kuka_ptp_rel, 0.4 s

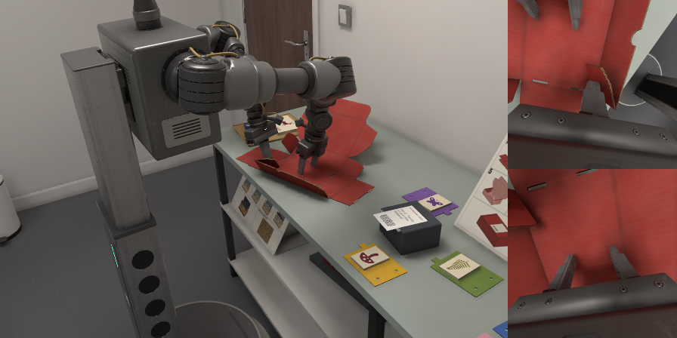R joints 80 -1 -119 71 -47 8 59, 514 24 17, -7 25 -97, 96 28 0, 59. L joints 79 24 -113 116 -54 -24 100, 404 100 54, 7 -25 -97, -96 -28 0, 0. Torso joints 805. Base. Camera -273 -1158 809, 39 78 -48, 87 -48 -8

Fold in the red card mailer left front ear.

R: PTP_REL {A1 0.00, A2 -0.12, A3 0.00, A4 -0.06, A5 -0.05, A6 -0.01, A7 0.06}
R: GRIP(59.8)
L: PTP_REL {A1 1.89, A2 5.14, A3 0.41, A4 3.42, A5 -0.57, A6 1.32, A7 -1.64}
L: GRIP(0.2)
